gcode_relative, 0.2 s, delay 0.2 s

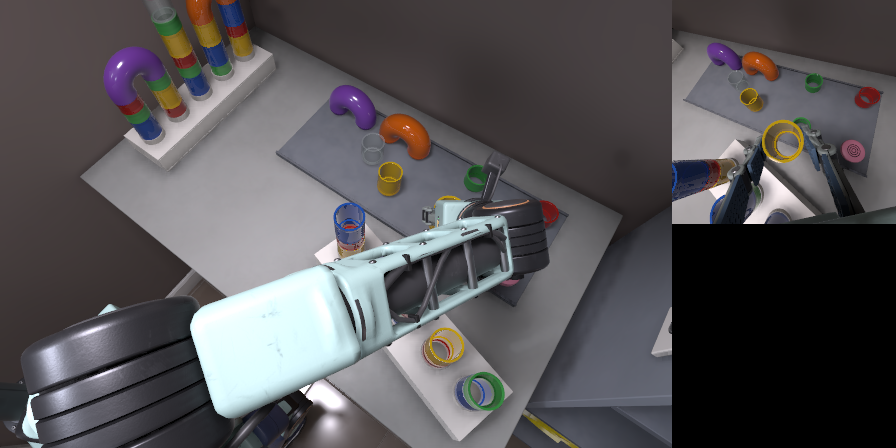R 568 -238 213, 43 30 -85, 57 -82 1, 53. Base. Camera 223 -290 827, 32 29 -90, 60 -80 -5

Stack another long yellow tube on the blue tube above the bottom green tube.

G91 G1 X-33.8 Y10.1 Z4.6 A0.0 B-0.1 C1.2 S47.0
